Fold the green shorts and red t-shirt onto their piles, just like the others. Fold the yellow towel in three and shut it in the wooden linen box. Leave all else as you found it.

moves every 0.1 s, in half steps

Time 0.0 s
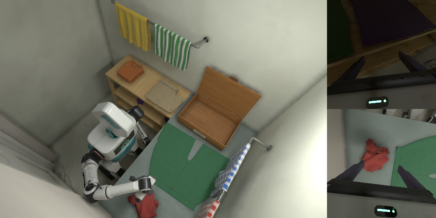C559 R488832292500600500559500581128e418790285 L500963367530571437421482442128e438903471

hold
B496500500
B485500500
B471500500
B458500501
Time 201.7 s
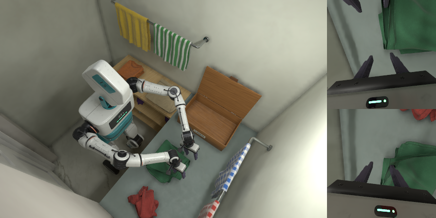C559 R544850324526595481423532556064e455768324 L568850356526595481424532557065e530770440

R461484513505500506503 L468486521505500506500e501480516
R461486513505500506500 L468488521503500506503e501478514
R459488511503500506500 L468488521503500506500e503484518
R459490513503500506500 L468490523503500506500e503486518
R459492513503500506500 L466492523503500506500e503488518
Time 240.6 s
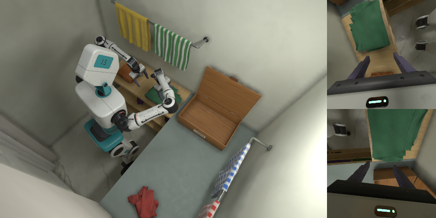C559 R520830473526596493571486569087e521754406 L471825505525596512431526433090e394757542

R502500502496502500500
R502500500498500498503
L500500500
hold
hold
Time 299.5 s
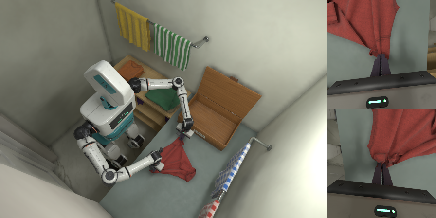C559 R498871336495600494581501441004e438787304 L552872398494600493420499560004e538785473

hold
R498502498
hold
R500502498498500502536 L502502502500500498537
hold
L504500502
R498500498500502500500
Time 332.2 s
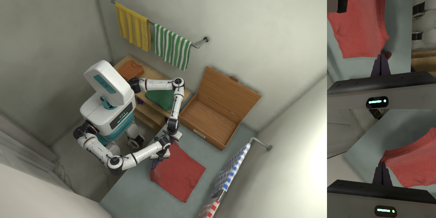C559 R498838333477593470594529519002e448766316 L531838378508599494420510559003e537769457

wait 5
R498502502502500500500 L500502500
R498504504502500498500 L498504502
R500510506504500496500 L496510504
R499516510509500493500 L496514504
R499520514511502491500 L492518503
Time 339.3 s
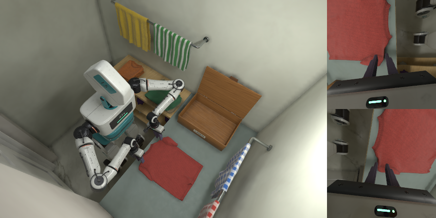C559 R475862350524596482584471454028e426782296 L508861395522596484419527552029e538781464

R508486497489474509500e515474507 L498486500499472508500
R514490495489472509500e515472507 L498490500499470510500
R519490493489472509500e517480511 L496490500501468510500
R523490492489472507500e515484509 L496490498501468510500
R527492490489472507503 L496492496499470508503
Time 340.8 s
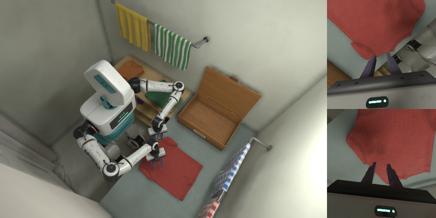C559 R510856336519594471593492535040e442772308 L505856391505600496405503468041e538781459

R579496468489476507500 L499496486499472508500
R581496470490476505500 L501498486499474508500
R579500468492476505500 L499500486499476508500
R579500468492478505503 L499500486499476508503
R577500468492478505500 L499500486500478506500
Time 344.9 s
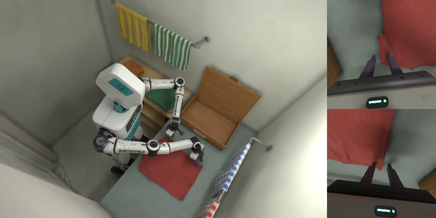C559 R586872349529591471559507581043e496794350 L530873400495600493441491419044e541792478

R502500500
hold
L500500500
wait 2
R500502498 L500502500
R502504498 L500504500
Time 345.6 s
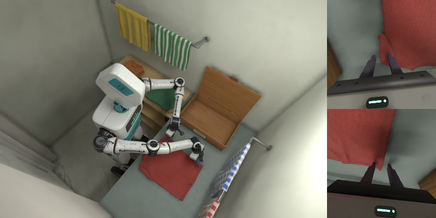C559 R587873349529591471559507581043e496794351 L530874400494600493441491419044e541793478

R502506498
R500508500 L500502500
R500508498 L500502500
R502506498 L500504500
R504506498
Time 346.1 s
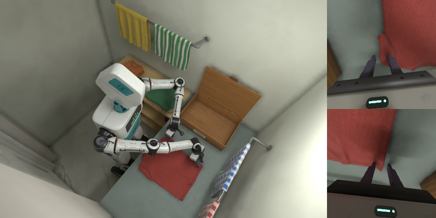C559 R587874348529591471559507581043e496796353 L530874400494600493441491419044e541793478

R500500502500500500500 L500500500
hold
hold
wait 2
R500498504
R500494506498498498500
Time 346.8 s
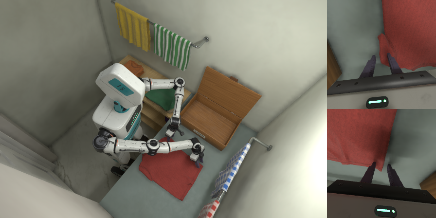C559 R587874348529591471559507580043e496796353 L530874400494600493441491419044e541793478

R500486506497500494500
R495484508497500492500
R493490509493498487500
R493498509491498485500
R493506507491500487500
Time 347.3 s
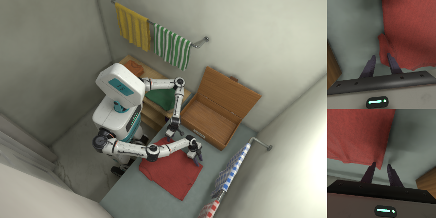C559 R586871351539585465559506581043e496790342 L530874400494600493441491419044e541793479

R494510503493500489500
R498510502495498492500
R500508502
hold
hold
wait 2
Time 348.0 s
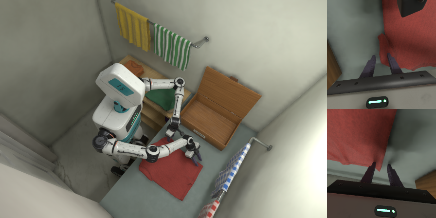C559 R585873351543582463559506581043e496790341 L530874400494600493441491419044e541793479

R500504500 L500502500
R500506498 L498504500
R502508498
R502506498 L500502500
R500506500 L500504502
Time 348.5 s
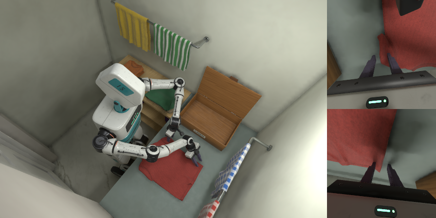C559 R585875351543582463559506581043e496791341 L530875400494600493441491419044e541794478

R500508500
R502510498 L498504500
R500508498500500500496 L498506500500500500496
L498508500
R498508496498500502493 L498506498500500500493
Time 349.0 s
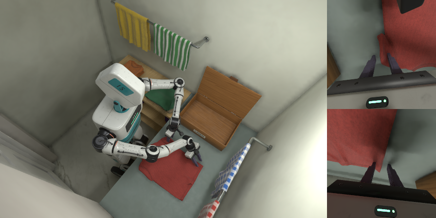C559 R585875351544582463559505581043e496791341 L529876400495600492441491419044e541794479

R498508494 L496506498
R497508492500502502495 L496506496500500502492
R495508492 L496506496
R495508492500502502497 L496504496500500500496
R495510492
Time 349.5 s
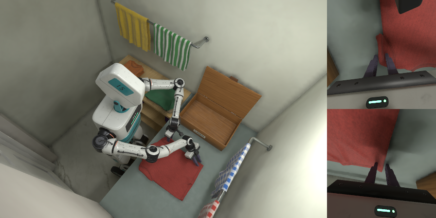C559 R585875350544582463559506581028e496791340 L529876399495600492442491419028e541795478

R497510492500500500496 L498506498502500500497
R495510492 L496506496
R497510492500500502497 L496506498500500500496
R495510492 L496506496
R497510492500502502496 L496508498502502502496
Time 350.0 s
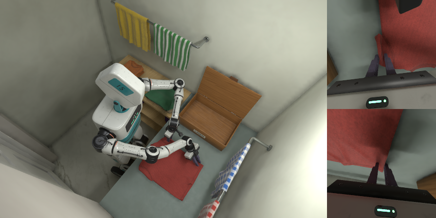C559 R584875349544581462558506581021e495791339 L528876398495600492442491419021e541795477

R495510492 L496508496
R497510492500500502496 L496506498502500500496
R497510492 L496506498
R497512494502500500493 L498506498500500500493
R497510494502500500494 L498506498500500502493
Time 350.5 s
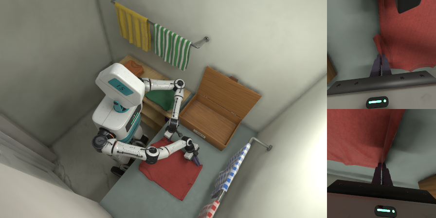C559 R584875348544581462559507581004e495790338 L527876397495600492441491419006e541795476

R498512498502500502495
hold
hold
R498510500
hold
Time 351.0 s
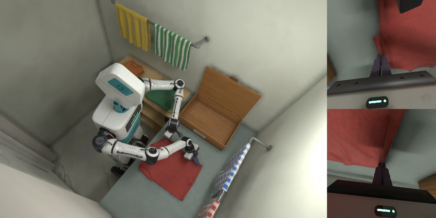C559 R584875348544582462559506581002e495790337 L527876397494600492442490419005e541795476

hold
hold
hold
hold
hold
hold
R498508500
hold
R498510498
hold
hold
hold
hold
hold
hold
hold
hold
L500508502
hold
hold
L502506502
L502506502502500500500
hold
hold
hold
hold
hold
hold
hold
hold
hold
L500508502
hold
L502506502
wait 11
R498506498 L500504500
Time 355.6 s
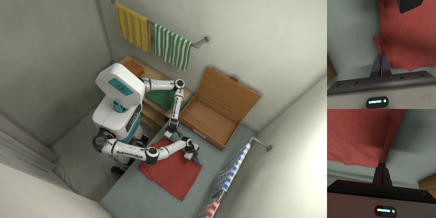C559 R583875348544582462559506581002e495790337 L527876397494600492442490419005e541795476

R496504498 L500500500502500498500
R496500496502502500500 L498494498504500498500
R495494494504502498500 L496486496504500496500
R495486492504500496500 L495478492504502496500
R495482492504500496500 L493472489506502497500
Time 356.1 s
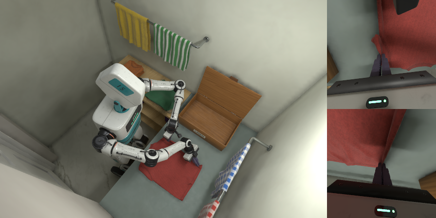C559 R582873347545582464559503581002e494788333 L526872396497600496441495420005e542793473

R493482489506500497500 L491472487508500495500
R493482489506500497500 L489474485508500495500
R491484487506500497500 L487474483508500495500
R491486487508502495500 L485476483508500495500
R491490485508500495500 L486480481509500493500
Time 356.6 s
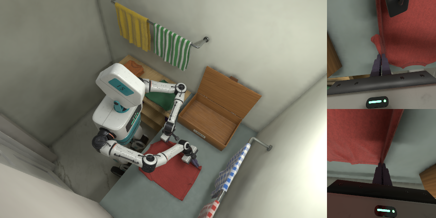C559 R580868343548582470560495580002e492783324 L523865392502600504441504419005e543789462

R489490485511500493500 L486484479509500493500
R489492487511500493500 L484488477509500493500
R489494487510500495500 L482488476509502493500
R491496485510500495500 L482490476508500495500
R491496485511500493500 L482492476508500495500
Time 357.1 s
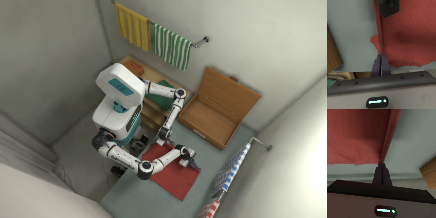C559 R577866339553582478559483579002e487781314 L518861385508599512441515420005e541787447

R489496487511500493500 L480494474509500493500
R489496487511500493500 L480496474509500493500
R489500485512500495500 L482500474509500493500e480490444
R491502487512498495500 L482502476509500493500
R491504487511498493500 L482506476508500495500
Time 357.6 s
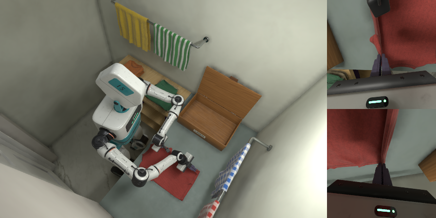C559 R574866336558580487557471577002e481781304 L513861378515597521443526422005e537785432

R489508487511500493500 L482510476506500495500
R491510487510500495500 L482514476506500495500
R491510489510500495500 L484516477506500495500
R491510489510498495500 L486518479508500495500
R491510489510498495500 L486518481506502495500
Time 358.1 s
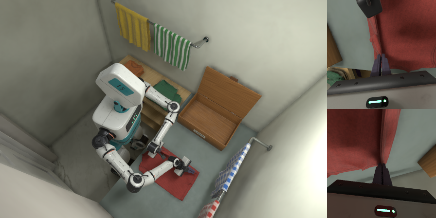C559 R572868332563578495555461574002e474784297 L509865372520594528444534424005e530787420

R493512489508500495500 L484520481506502495500
R495514492508500495500 L485522483506500495500
R495512494506500495500 L489520487504500494500
R496508496506500497500 L493516489502500496500
R498504498 L495510492502500498500
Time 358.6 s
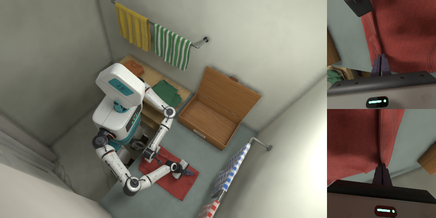C559 R570871331566575500553454571002e470787293 L506870368524591533446540426005e523791412

R498504496502500498500 L496506496
hold
hold
hold
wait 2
R498500498498500502500
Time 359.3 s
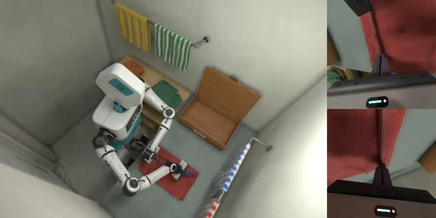C559 R570872330566575500553453571002e469788293 L505871368524591533446541427005e522791411

R496500496 L502500498498500502500
R497500494498498502500 L502500498496500504500
R497498494496498504500 L500500500496500504500
R498498496498500502500 L500500500
hold
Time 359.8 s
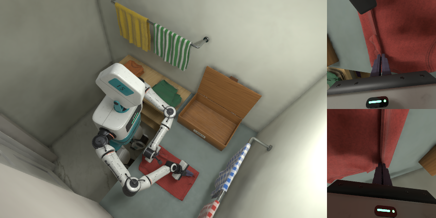C559 R569871329564576499553456573002e469786293 L505871368522593530445538426005e523791412

hold
hold
R500500500500500500522 L500500500500500500520
hold
hold
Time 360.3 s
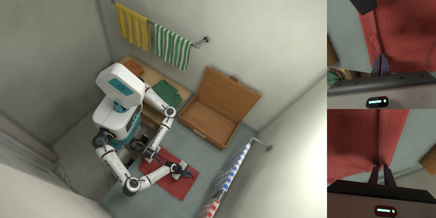C559 R569871329564576499553456572024e469787293 L506871367522593530445538426005e523791412

hold
hold
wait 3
R500500498498500502500 L498500500498500500500
R498500496496500504500 L498500498496498502500
R497500494494500505500 L496500496494498505500
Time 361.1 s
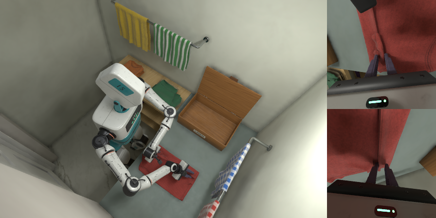C559 R569871328564577498554457573024e470786293 L505871367522593530445537425025e524791413

R493500491491500507500 L493498491489500507500
R491500487487500511500 L491498489487500509500
R489498485485500513500 L489500485485500513500
R487500483485500513500 L486500481483500515500
R484500479485500515500 L484500479481500512500
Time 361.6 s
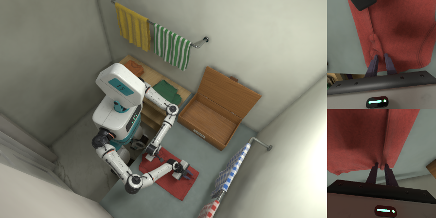C559 R567871325556582488557472577024e473782296 L503870364512598517442521421025e528792419

R484500479485500515500 L482500474481500512500e513500517
R484498477487500513500e509480511 L480500474483500513500e511504517
R482498474487500511500 L484496479485500513500
R482494478489498511507 L487494485485500511507
R482486480495498510500 L495486492489500507500
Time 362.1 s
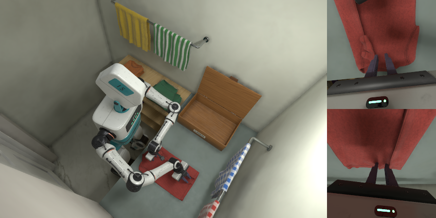C559 R562871318546586478559489580024e475777298 L498870358501600501441501419025e531794424

R484474481500500506511 L498476496496500506511
R485466483502500506500 L500468496498500504500
R487464487502500506515 L500466498498500502504
R491462491 L500464498
R491464491500500504503 L500466500498500500503
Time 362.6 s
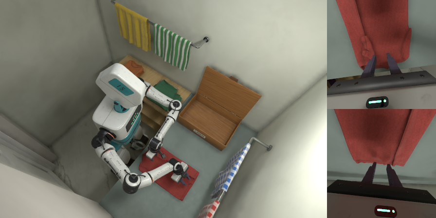C559 R558862314542588478559492580039e470771294 L498861357498600497441497419040e533791426

R493464493 L500466498498500502500
R493464493500500502500 L502466498
R494468496500500502500 L502470500
R494476496 L500478500
R498484498500500502500 L500484500498500500500
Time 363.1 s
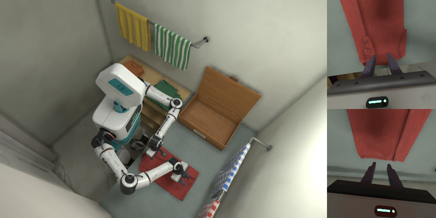C559 R556853313540589479559493581042e467767293 L498853357497600496441495419043e534787426

R498490498 L500490500
R500496500
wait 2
L500500500
hold
R502500502 B500500499
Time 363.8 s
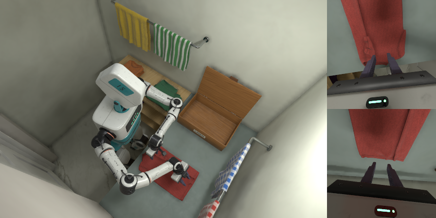C559 R556852313539589479559494581042e467766293 L498851357497600495441495419043e534787427

L502500500 B500500497
R504500504 L502500502 B500500495
R505500506 L502500504500498500500 B500500492
R507500509502498500500 L504500504 B500500490
R509500511502496500500 L505500506500496500500 B500500488
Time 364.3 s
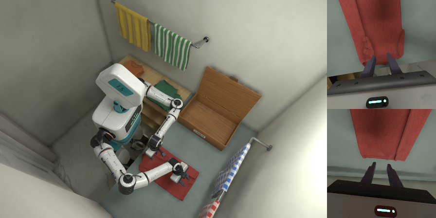C559 R555851311539590478560493580042e466766293 L497851356497600495440495420043e535787425

R511500515500496500500 L507500509 B500500487
R514500519500496500500 L509500511500496500500 B500500485
R518500522500494500500 L511500511500494500500e507496513 B500500483
R520500524500494500500 L511500513500494500500e509492515 B500500482
R522500526500494500500 L513500515500494500500 B500500480
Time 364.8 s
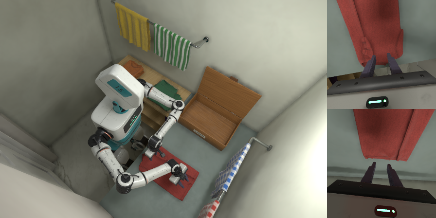C559 R553852309538590478561493579042e462767294 L497852355497600495439495421043e537786422

R524500530500494500500 L513500515500494502500 B500500479
R526500530500492500500 L513500515500492500500 B500500478
R527500532500492500500 L515500517502492500500 B500500478
R529500534500492500500 L516500519502492500500 B500500477
R531500537500492500500 L518500520500492500500 B500500477
